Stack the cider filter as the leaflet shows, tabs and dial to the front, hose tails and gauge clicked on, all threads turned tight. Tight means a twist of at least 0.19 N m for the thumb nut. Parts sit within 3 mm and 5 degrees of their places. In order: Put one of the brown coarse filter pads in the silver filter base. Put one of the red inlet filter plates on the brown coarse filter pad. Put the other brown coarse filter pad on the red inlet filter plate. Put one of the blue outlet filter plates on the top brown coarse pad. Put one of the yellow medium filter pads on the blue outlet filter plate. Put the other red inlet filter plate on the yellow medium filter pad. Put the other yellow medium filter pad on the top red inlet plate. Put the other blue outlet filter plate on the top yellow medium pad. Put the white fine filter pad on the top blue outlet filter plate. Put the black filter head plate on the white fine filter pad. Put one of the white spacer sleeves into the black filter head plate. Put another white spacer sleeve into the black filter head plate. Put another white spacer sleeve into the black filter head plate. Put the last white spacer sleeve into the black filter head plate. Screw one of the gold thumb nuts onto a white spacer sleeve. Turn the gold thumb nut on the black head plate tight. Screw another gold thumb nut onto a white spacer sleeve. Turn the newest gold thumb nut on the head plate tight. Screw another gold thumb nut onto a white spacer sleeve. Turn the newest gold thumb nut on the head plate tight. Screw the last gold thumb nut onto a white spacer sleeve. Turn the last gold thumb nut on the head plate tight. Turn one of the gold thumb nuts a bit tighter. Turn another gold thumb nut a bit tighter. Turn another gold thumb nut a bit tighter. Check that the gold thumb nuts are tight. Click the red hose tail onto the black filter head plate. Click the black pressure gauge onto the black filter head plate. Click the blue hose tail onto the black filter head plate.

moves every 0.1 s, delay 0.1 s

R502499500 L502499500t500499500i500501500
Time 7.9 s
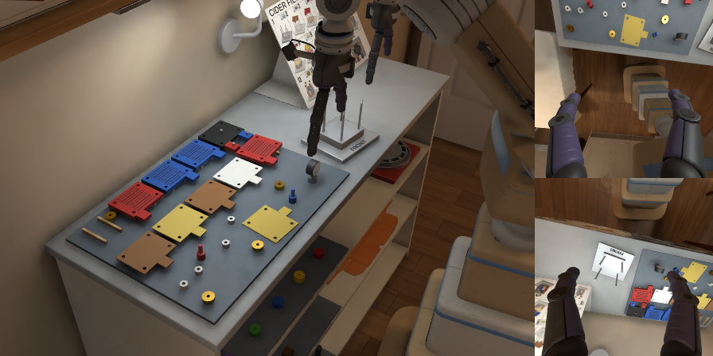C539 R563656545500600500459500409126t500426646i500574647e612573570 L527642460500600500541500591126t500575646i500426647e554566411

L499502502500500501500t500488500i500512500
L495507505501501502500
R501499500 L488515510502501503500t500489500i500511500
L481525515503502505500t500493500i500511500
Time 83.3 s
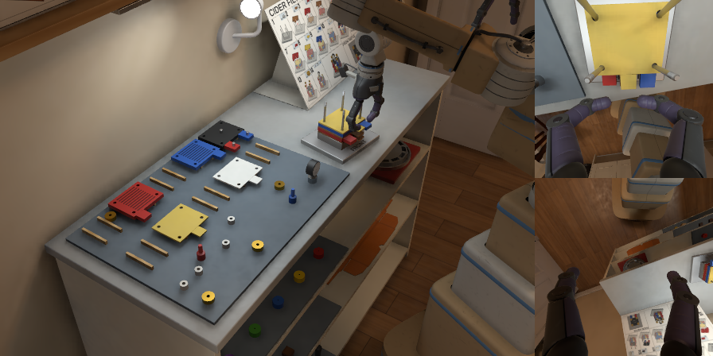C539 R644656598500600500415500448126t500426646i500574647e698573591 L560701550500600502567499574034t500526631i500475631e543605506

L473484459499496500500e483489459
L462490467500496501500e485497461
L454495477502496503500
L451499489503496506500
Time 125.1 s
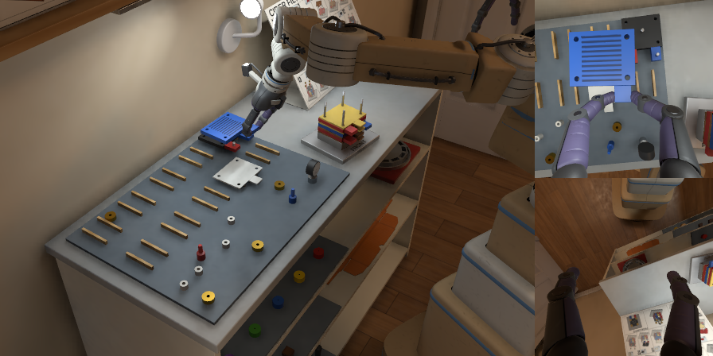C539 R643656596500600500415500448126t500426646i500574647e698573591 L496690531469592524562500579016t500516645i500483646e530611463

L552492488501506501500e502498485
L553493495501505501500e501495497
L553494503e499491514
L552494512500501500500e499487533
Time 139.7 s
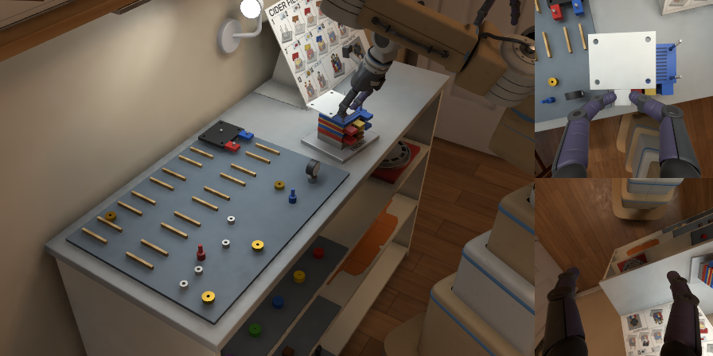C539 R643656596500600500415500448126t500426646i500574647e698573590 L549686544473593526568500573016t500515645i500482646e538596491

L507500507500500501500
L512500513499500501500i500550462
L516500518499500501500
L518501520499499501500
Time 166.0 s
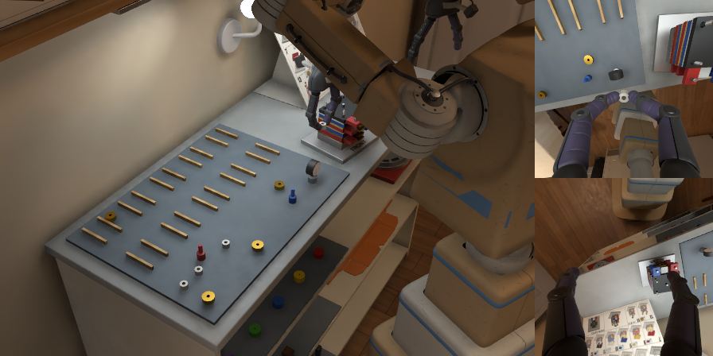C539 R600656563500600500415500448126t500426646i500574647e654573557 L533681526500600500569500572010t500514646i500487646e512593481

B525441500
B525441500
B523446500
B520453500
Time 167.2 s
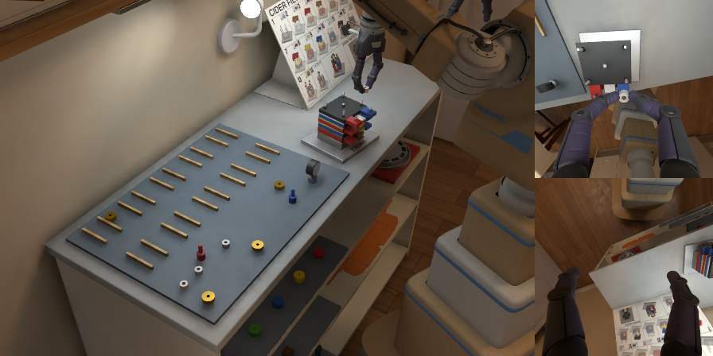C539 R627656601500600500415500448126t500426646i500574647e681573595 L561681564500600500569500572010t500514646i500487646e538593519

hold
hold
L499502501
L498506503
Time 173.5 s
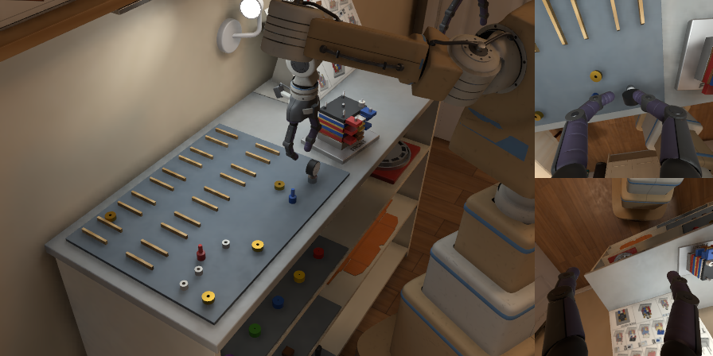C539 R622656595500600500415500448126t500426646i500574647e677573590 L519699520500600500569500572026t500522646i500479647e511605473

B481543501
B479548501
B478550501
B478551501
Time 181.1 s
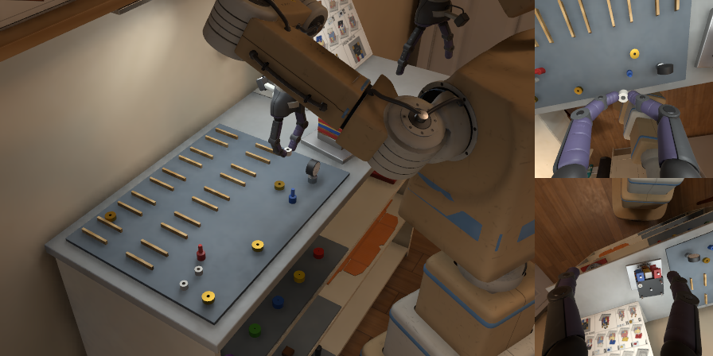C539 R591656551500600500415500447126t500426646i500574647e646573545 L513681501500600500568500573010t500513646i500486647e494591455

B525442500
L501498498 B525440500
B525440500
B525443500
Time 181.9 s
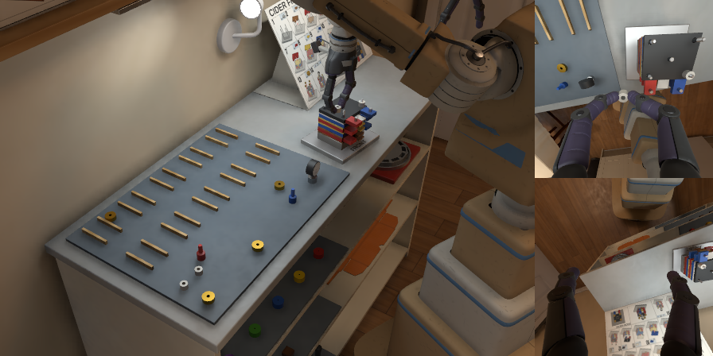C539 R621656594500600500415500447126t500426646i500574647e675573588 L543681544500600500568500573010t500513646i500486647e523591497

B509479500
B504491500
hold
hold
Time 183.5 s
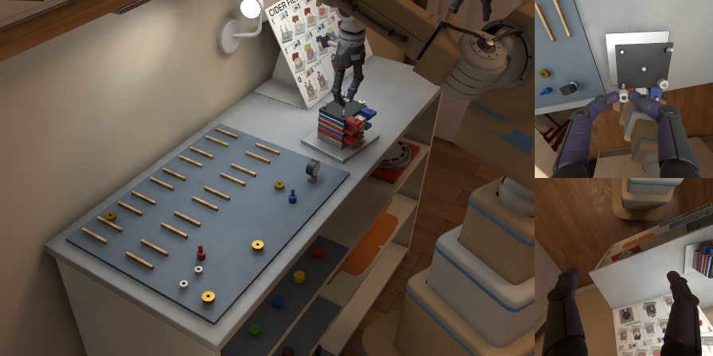C539 R627656602500600500415500447126t500426646i500574647e681573596 L547684553500600500568500573010t500514646i500487646e529593507

L501507499
L501504499
hold
hold
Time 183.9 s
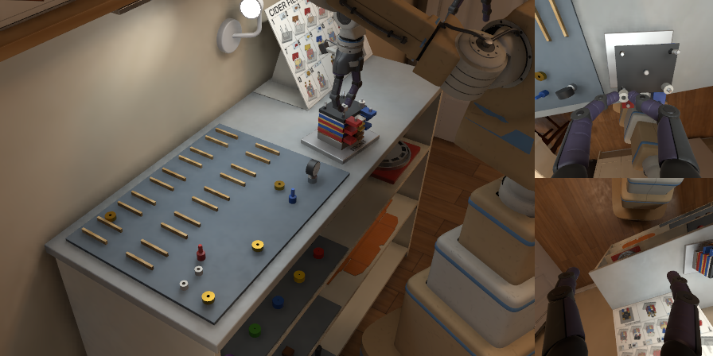C539 R627656602500600500415500447126t500426646i500574647e681573596 L547688553500600500568500573010t500514646i500487646e529595508

hold
hold
hold
L502498500
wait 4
L501500499
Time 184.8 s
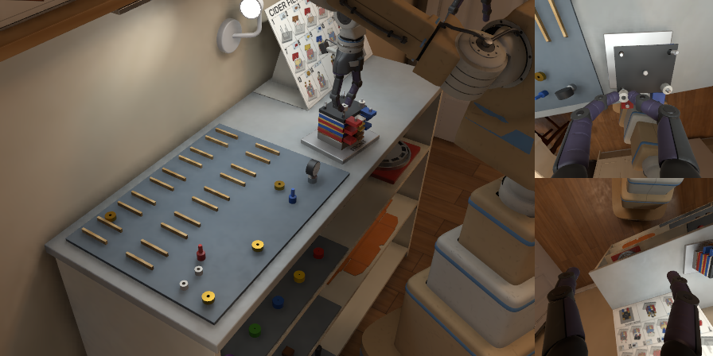C539 R627656602500600500415500447126t500426646i500574647e681573596 L547687554500600500568500573010t500514646i500487646e529595508

L501501499
L501503499
L501506499
L501508499
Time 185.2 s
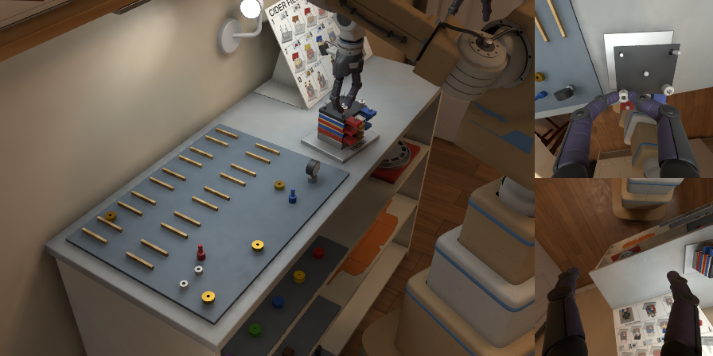C539 R627656602500600500415500447126t500426646i500574647e681573596 L547689554500600500568500573010t500514646i500487646e529596508

L501508499
L501507499t500495498i500507497
L501504500t500498499i500502499
Lt500501500i500499500
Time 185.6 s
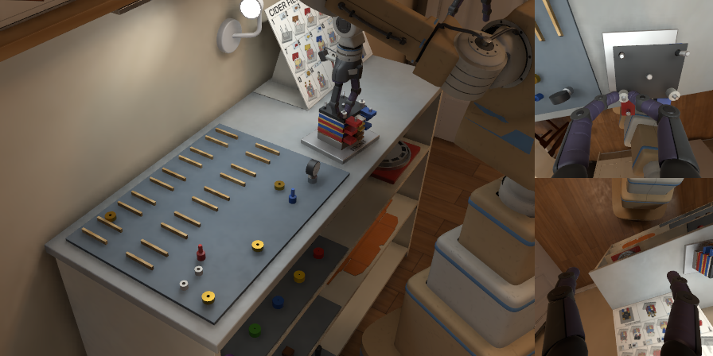C539 R627656602500600500415500447126t500426646i500574647e681573596 L547693553500600500568500573010t500513646i500486646e528598509

Lt500504500i500497500
Lt500506501i500496500
Lt500509501i500494500
Lt500509501i500496500
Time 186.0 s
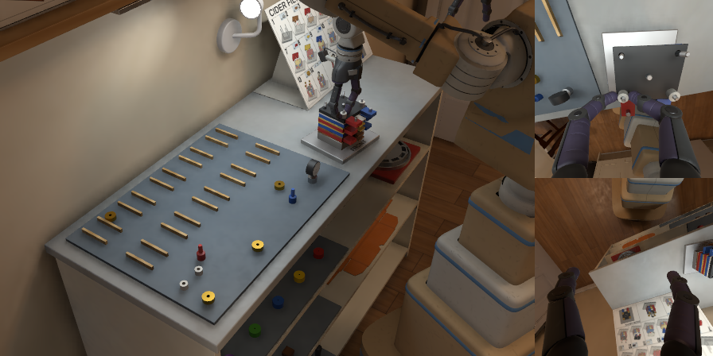C539 R627656602500600500415500447126t500426646i500574647e681573596 L547693554500600500568500573016t500515645i500482646e528598509

Lt500509501
Lt500507501
hold
Lt500504501
hold
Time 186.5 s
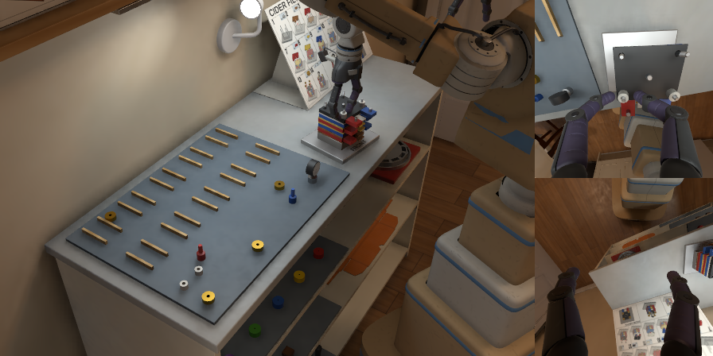C539 R627656602500600500415500447126t500426646i500574647e681573596 L547693554500600500568500573027t500523646i500479647e528598509

hold
L502493499t500502501
L501485497
L496478490500501500500t500498500
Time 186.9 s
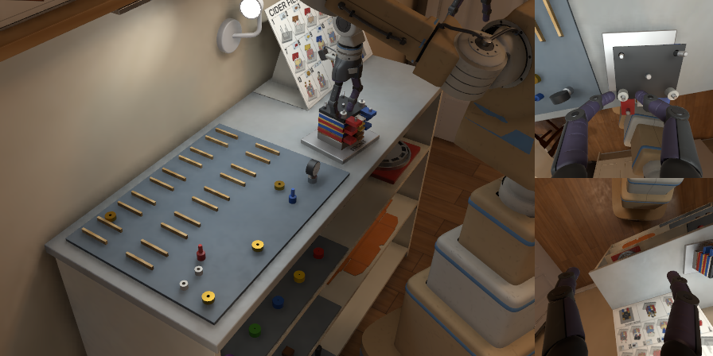C539 R627656602500600500415500447126t500426646i500574647e681573596 L547690553500600500568500573030t500526647i500479647e528597508

L489477481t500496499
L481487470500502500500
L474501464499503500500
L472513465499503500500
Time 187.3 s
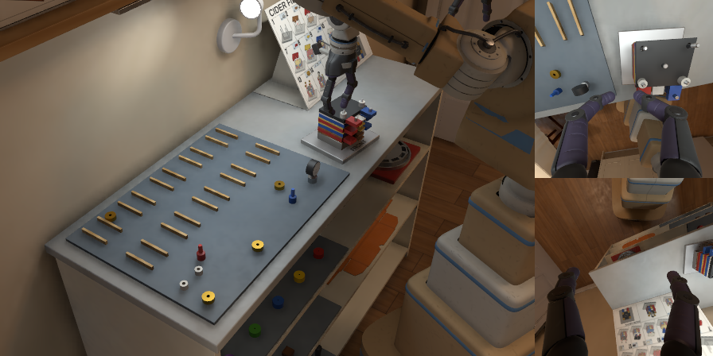C539 R627656602500600500415500447126t500426646i500574647e681573596 L539685542500600500571500571026t500522646i500479647e522595495

L471521468500503500500e487513472
L473525473500503500500
L475524476500503501500
L482518482
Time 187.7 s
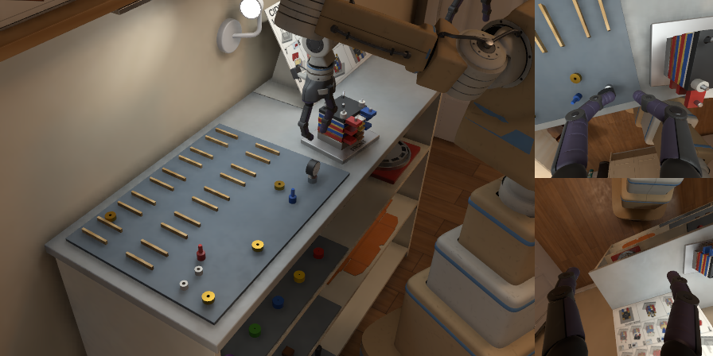C539 R627656602500600500415500447126t500426646i500574647e681573596 L528695531501600500573499568026t500522646i500479647e518599485

L489511488500501501500e496515492
Le497511496
L500500498
hold
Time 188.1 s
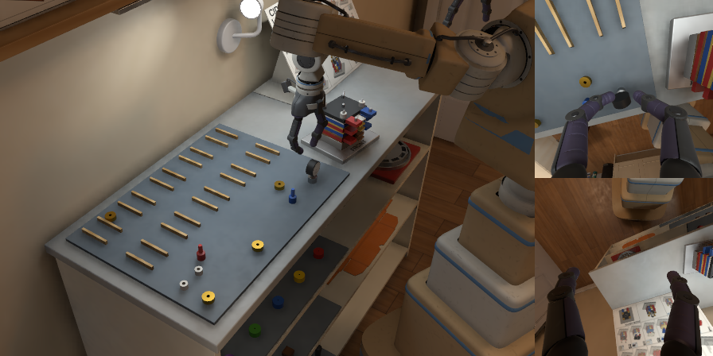C539 R627656602500600500415500447126t500426646i500574647e681573596 L523699527500600500575500567026t500522646i500479647e516605479

hold
hold
B499503500
B496510500
B493517500
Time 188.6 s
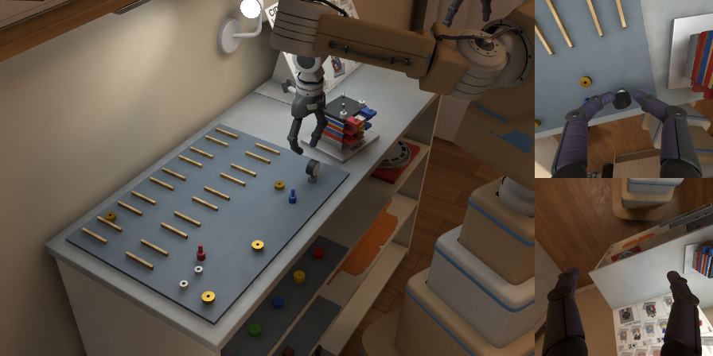C539 R627656602500600500415500447126t500426646i500574647e681573596 L523699527500600500574500567026t500522646i500479647e515605479

B490524500
B487530500
B485535500
B483540500
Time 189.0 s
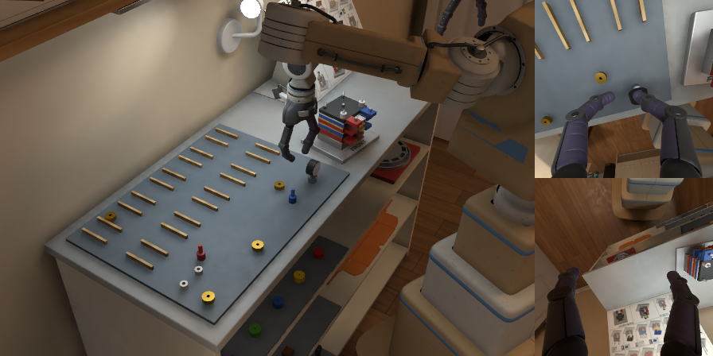C539 R621656593500600500415500447126t500426646i500574647e675573587 L517699518500600500574500567026t500522646i500479647e509605470

B481544501
B479549501
B478552500
B478553500
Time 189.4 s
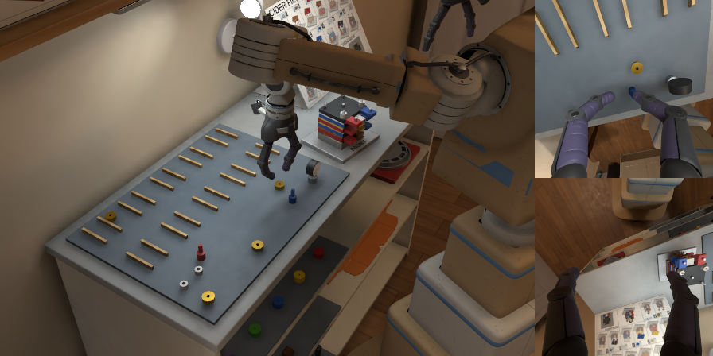C539 R609656576500600500415500447126t500426646i500574647e663573570 L505699501500600500574500567026t500522646i500479647e497605453

B477556500
B477554501
B477553501
B478552500
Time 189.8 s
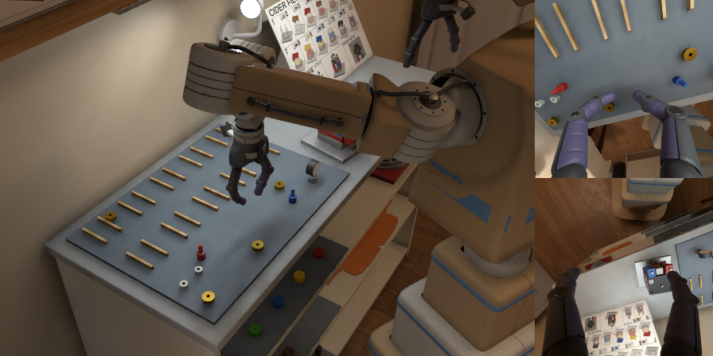C539 R591656552500600500415500447126t500426646i500574647e644573544 L488699477500600500574500567026t500522646i500479647e479605427

B480549500
B481545500
B483540500
B485535501
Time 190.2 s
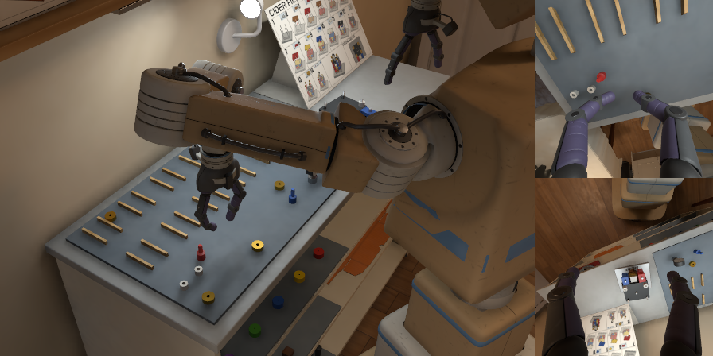C539 R580656536500600500415500447126t500426646i500574647e634573530 L476699460500600500574500567026t500522646i500479647e469605413

B487530501
B490524500
B493518500
B495511500
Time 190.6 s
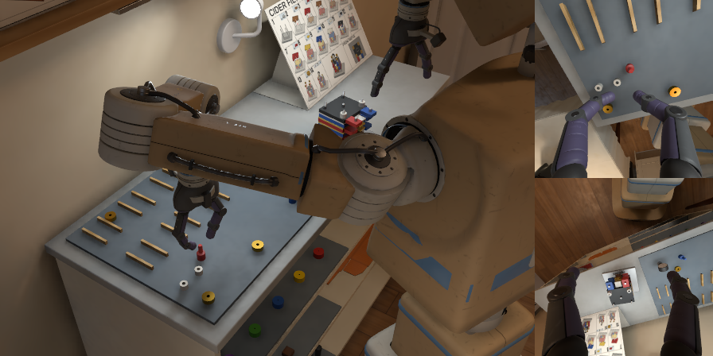C539 R571656523500600500415500447126t500426646i500574647e625573517 L468699447500600500574500567026t500522646i500479647e460605400

hold
hold
hold
hold
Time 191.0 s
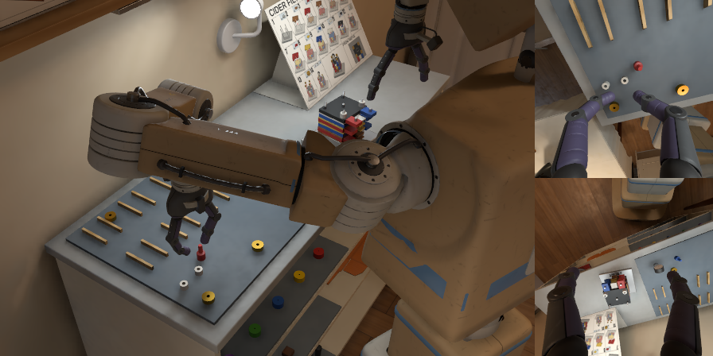C539 R570656521500600500415500447126t500426646i500574647e625573516 L467699446500600500574500567026t500522646i500479647e459605399

hold
L501504499
L502511500
L502522500
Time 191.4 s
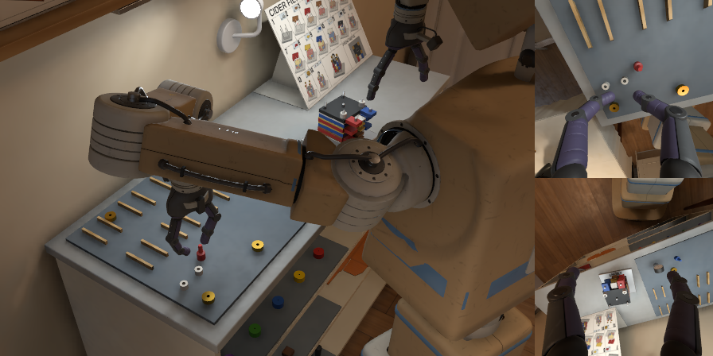C539 R570656521500600500415500447126t500426646i500574647e624573516 L467700446500600500574500567026t500522646i500479647e459606398

L501530500e498523507
L501529500
L501523499
L501515499
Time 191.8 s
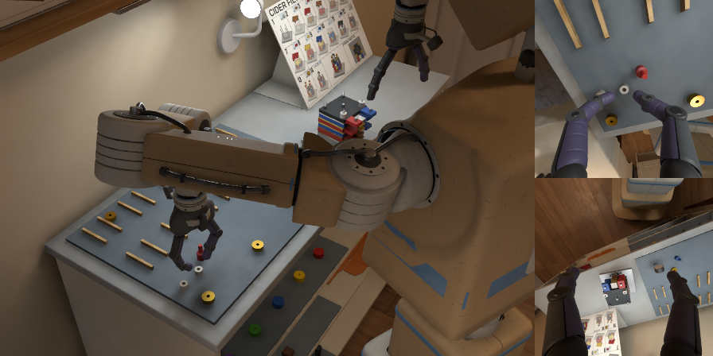C539 R570656521500600500415500447126t500426646i500574647e624573516 L467712446500600500574500567026t500522646i500479647e459613401

L502509499
L501504500
L501500500500500500500
Lt500496500i500504500
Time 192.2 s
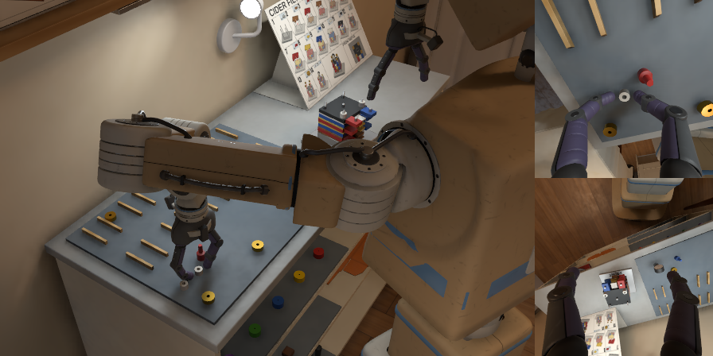C539 R570656521500600500415500447126t500426646i500574647e624573516 L467717446500600500574500567026t500522646i500479646e459616402

hold
hold
Lt500496500i500504500
Lt500496500i500504500
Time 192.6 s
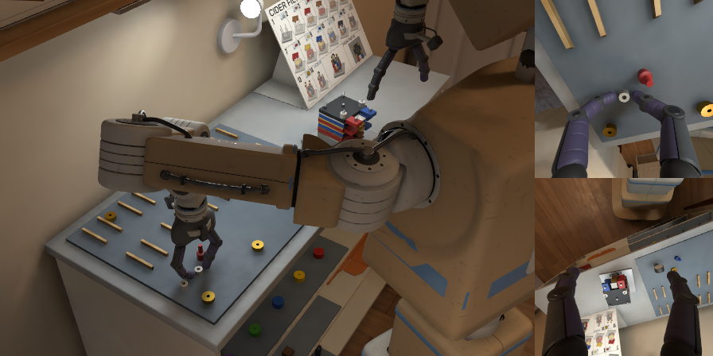C539 R570656521500600500415500447126t500426646i500574647e624573516 L467717446500600500574500567020t500519646i500482646e459616402

Lt500496500
Lt500496500i500504500
Lt500496500i500504500
Lt500495500i500501500
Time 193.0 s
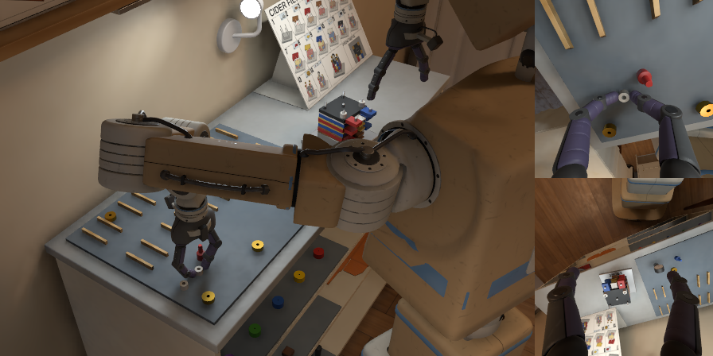C539 R570656521500600500415500447126t500426646i500574647e624573516 L467717446500600500574499567013t500515646i500486646e459616402

Lt500498499i500503499
Lt500495497i500508496
Lt500495497i500510496
Lt500494498
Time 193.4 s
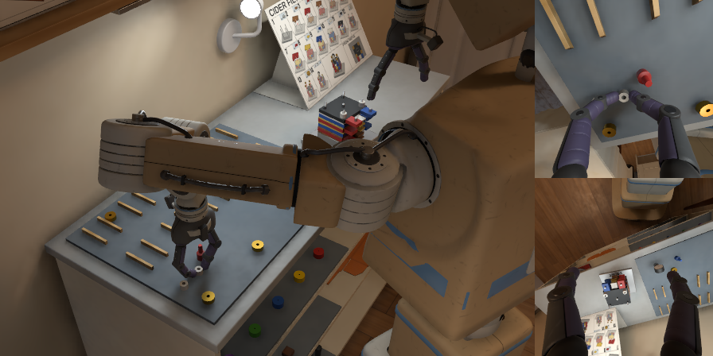C539 R570656521500600500415500447126t500426646i500574647e624573516 L467717446500600500574499567012t500515646i500486646e459616402

hold
hold
L501494498
L501487498
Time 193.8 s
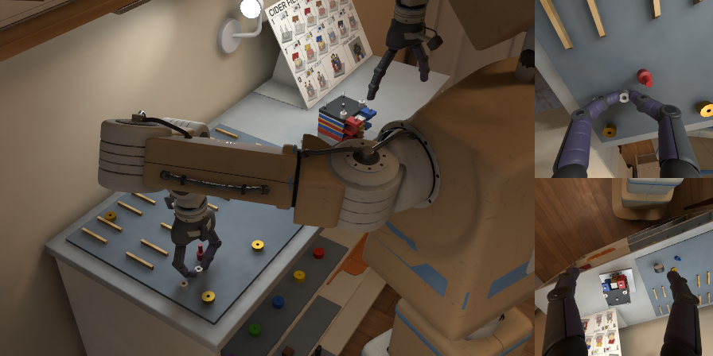C539 R570656521500600500415500447126t500426646i500574647e624573516 L467717446500600500574499567011t500514645i500487646e459616402

L501475500
L502463501
L505455505
L508453510
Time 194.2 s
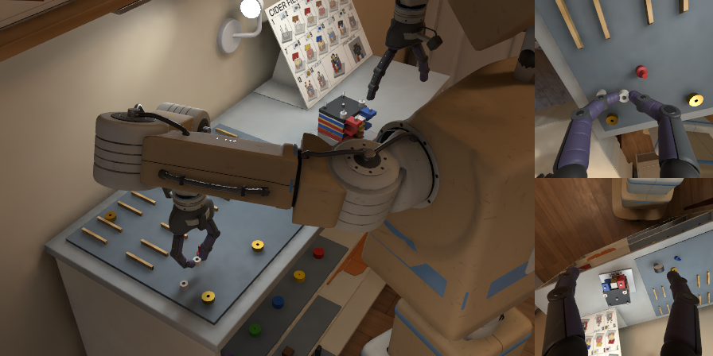C539 R570656521500600500415500447126t500426646i500574647e624573516 L466707446500600501574500567010t500514646i500487646e458611400

L514459521
L519466532e512474533
L523471538e517473540
L524476539e519480540
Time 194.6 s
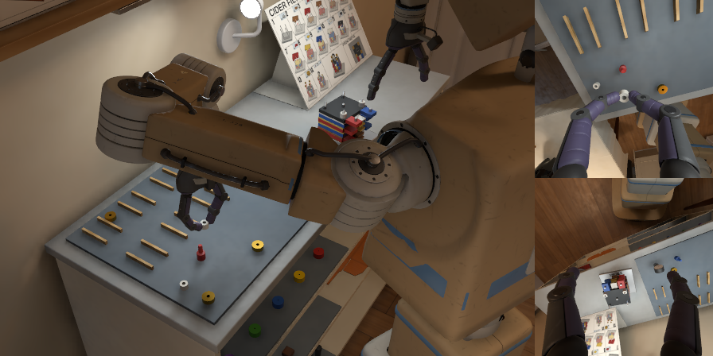C539 R570656521500600500415500447126t500426646i500574647e624573516 L472690455500600500574500567010t500514646i500487646e461601406

R502499499 L525480541e521487541
L526484541e525487541
L526489542e529489542
L525494542e530496541
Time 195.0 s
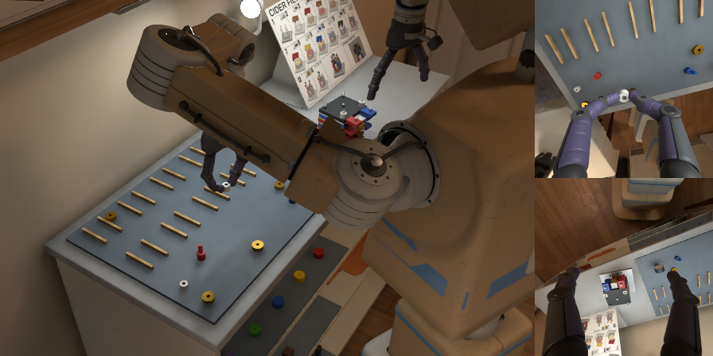C539 R570656521500600500415500447126t500426646i500574647e624573516 L482682473500600500574500567010t500514646i500487646e471593423

L524498539e529502537
L522499535501501500500
L515500524
L509500513
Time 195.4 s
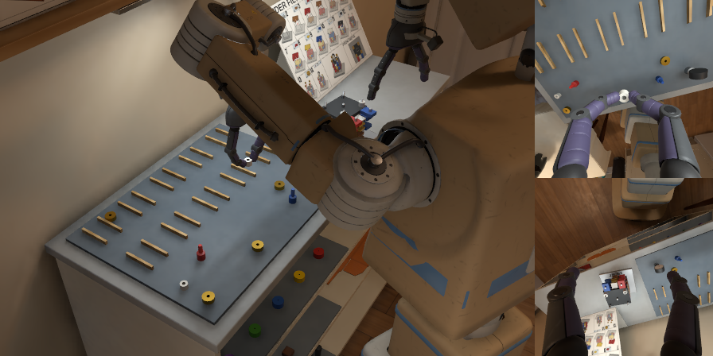C539 R570656522500600500415500447126t500426646i500574647e624573516 L492681490500600499575500567010t500514646i500487646e483593439

L504499505
hold
hold
hold
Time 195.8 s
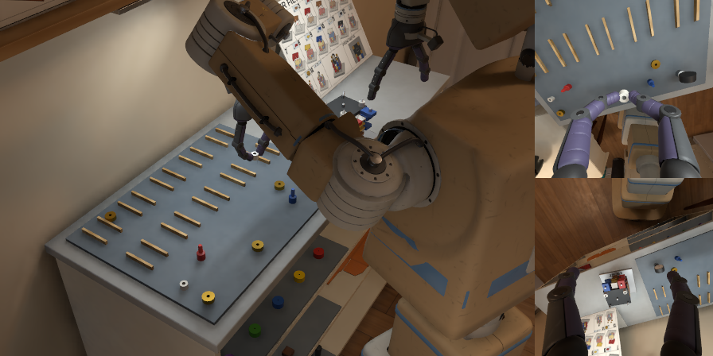C539 R570656521500600500415500447126t500426646i500574647e624573516 L494681494500600500575500566010t500514646i500487646e487593443

hold
hold
L500499498
L500499497
hold
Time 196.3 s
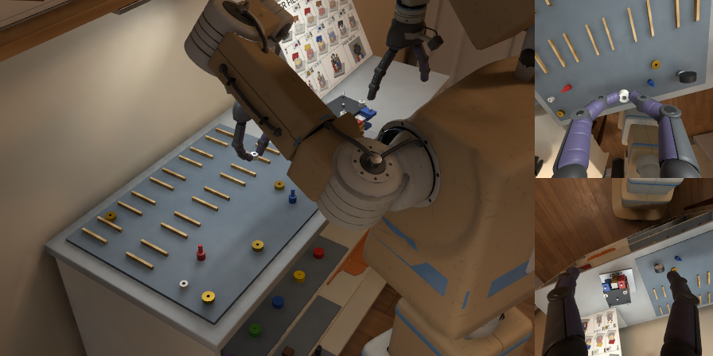C539 R570656522500600500415500447126t500426646i500574647e624573516 L494681494500600500575500566010t500514646i500487646e486593442

hold
hold
B501498500
B503492500
B507483500
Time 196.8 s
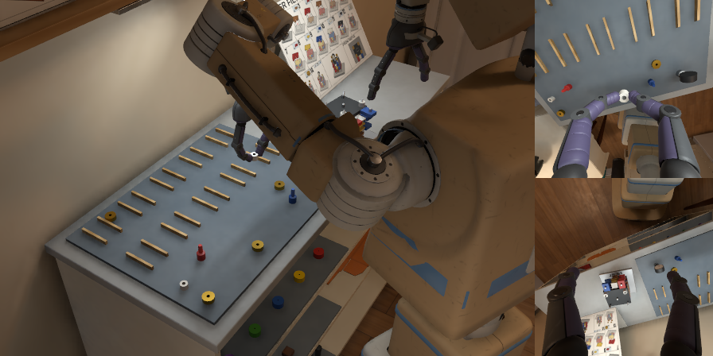C539 R570656522500600500415500447126t500426646i500574647e625573516 L494681494500600500575500566010t500514646i500487646e486593442

B511474501
B515466501
B518459501
B521451501
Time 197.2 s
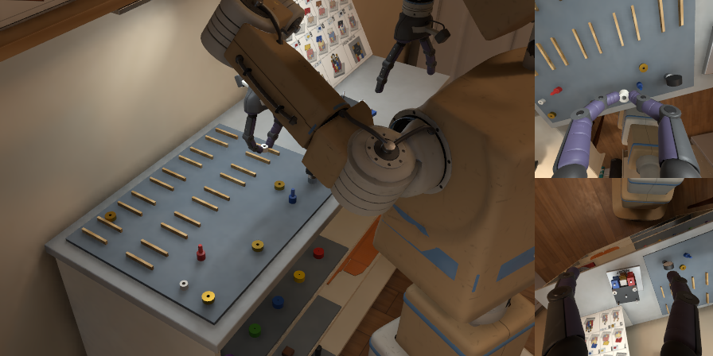C539 R577656531500600500415500447126t500426646i500574647e631573526 L500681503500600500575500566010t500514646i500487646e493594452

B523446501
B525442501
B526439501
B526437501
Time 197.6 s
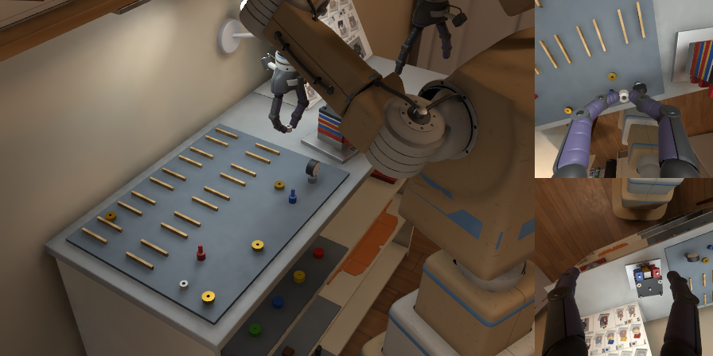C539 R593656555500600500416500446126t500426646i500574647e649573552 L516681526500600500574500567010t500514646i500487646e511593478

B527436501
B527438500
B524443500
B523445501
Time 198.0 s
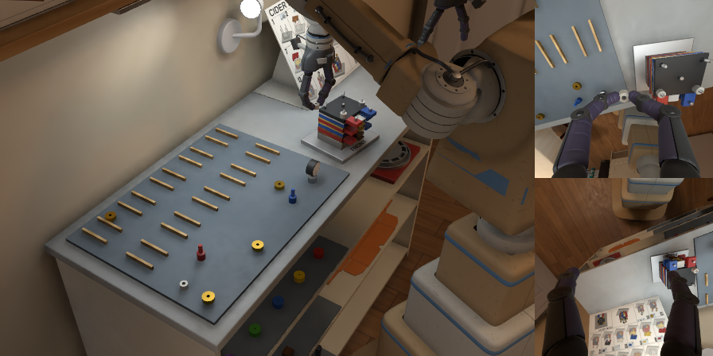C539 R609656579500600500416500446126t500426646i500574647e665573576 L533681551500600500574500567010t500514646i500487646e528593501

B521452501
B519457501
L499499498 B515464501
B511473500
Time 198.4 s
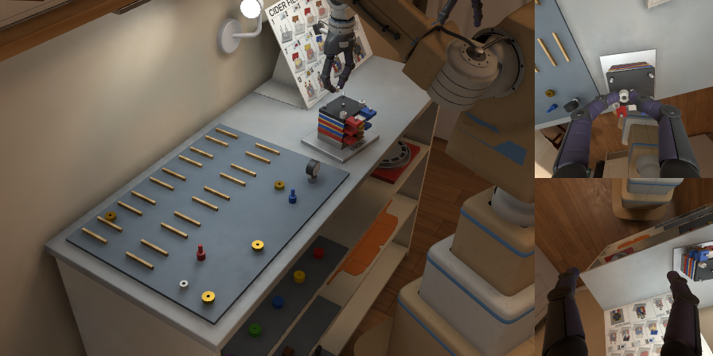C539 R620656595500600500416500446126t500426646i500574647e674573590 L544681567500600500574500567010t500514646i500487646e537593515

B508482500
B504491500
Lt500493498i500507498
hold
